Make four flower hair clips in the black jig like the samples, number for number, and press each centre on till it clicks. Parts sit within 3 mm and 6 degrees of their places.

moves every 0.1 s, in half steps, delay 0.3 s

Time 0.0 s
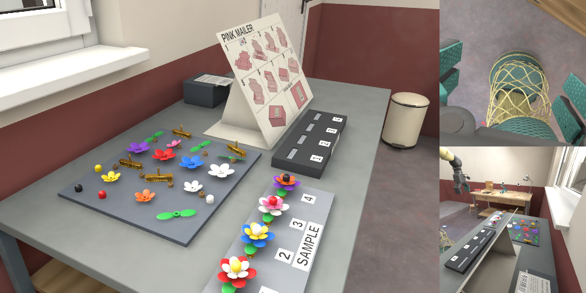C529 R600540331500600500530500595112e667428414

hold
B503500501
B513500504
B525500507
B537500511
B547501514
B555501517
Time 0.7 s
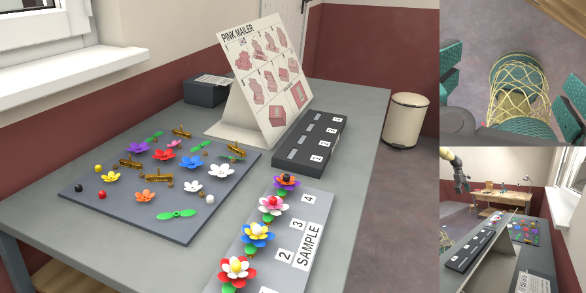C529 R598540331499600500529500596112e665428415

B560501517
B564501518
R500500500 B565501519
B562501519
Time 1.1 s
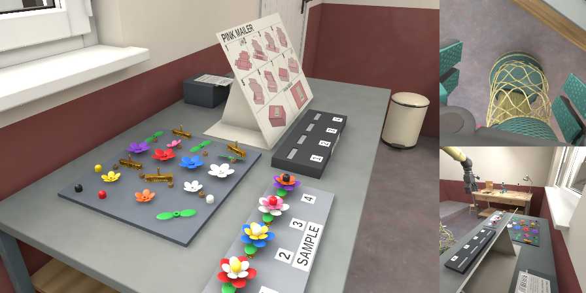C529 R577540330500600500525500597112e644428417

B557501517
B550501514
B541501511
B529500508
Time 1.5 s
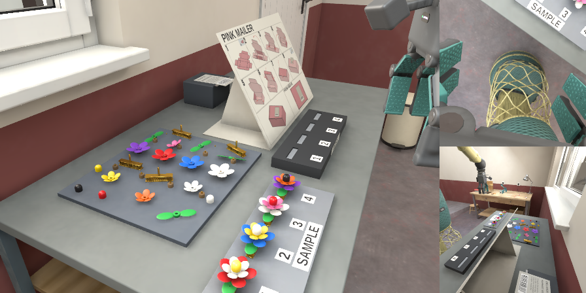C529 R552541329500600500519500598112e613428419

B516500504
hold
hold
hold
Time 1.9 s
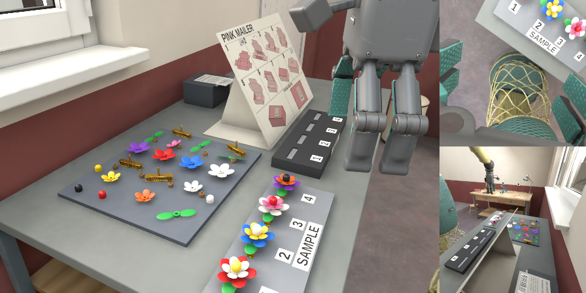C529 R537541328500600500517500599112e594428420

hold
hold
hold
R491504510500498500460
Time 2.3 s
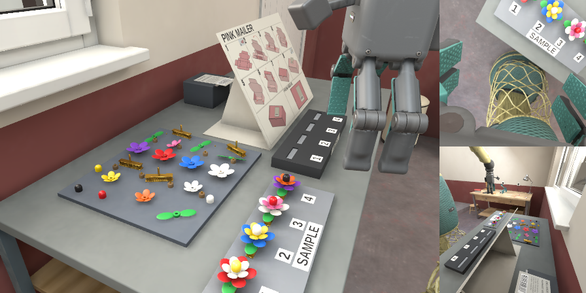C529 R537540327500600500516500599112e592428420

R479512523500498500460
R460520540500496500460
R447528555500496500460
R436534565500494500460e463530546
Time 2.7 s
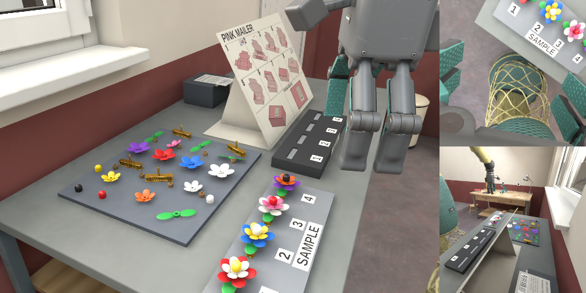C529 R536541329500600500515500599103e592428420

R432536572500494500470e461534550
R430536574500494500500e463534546
R428534572500494502500e468534544
R430534570500494502500e468534540
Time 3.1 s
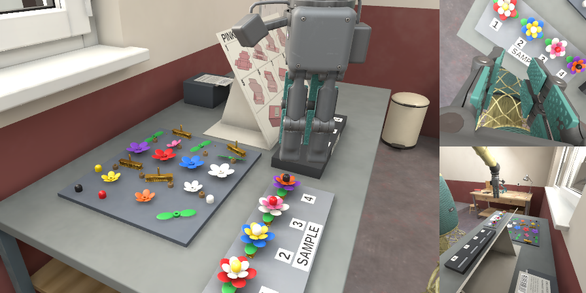C529 R524547341500600500512500599027e586432427

R430536572502494500500e468536540
R430538574502494500500e468538538
R430536572500494502500e470540538
R430534572500496502500e472540537
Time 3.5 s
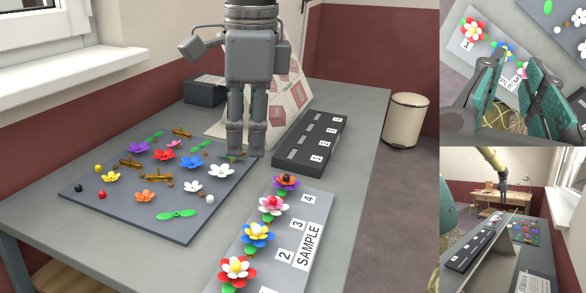C529 R509555356500600500507500600027e578440437

R430534572500496502500e472542535
R428538572500494502500e470544532
R430538570500494502500e470546530
R432542570502494500500e470548528
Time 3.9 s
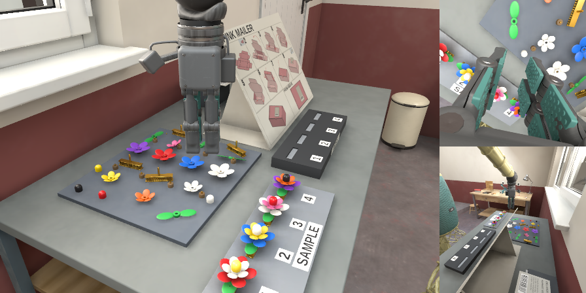C529 R493563372501600500504500600027e571449446

R436548567502494500500e469550524
R445558555500494502500e469550520
R458564542500494502500e471548514
R477554523e478534505
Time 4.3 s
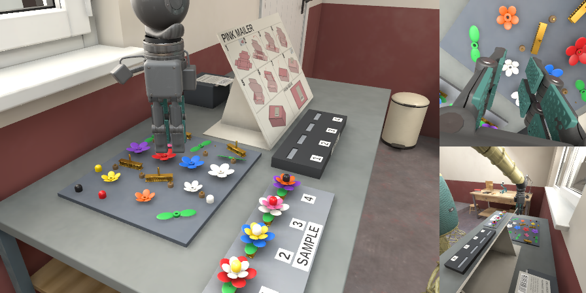C529 R478572388501600500499500600027e564460453

R490536507502498502500e486520499
R498518500e494508498
Re500502500
hold
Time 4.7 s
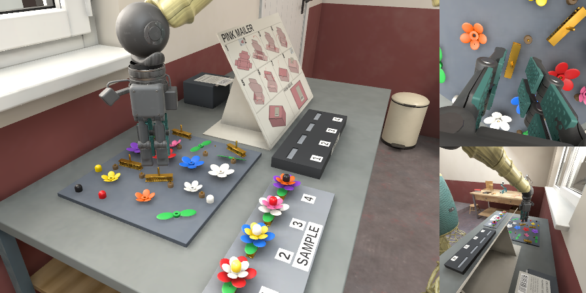C529 R470584395501600500496500600027e558470456

hold
hold
hold
R500498498
hold
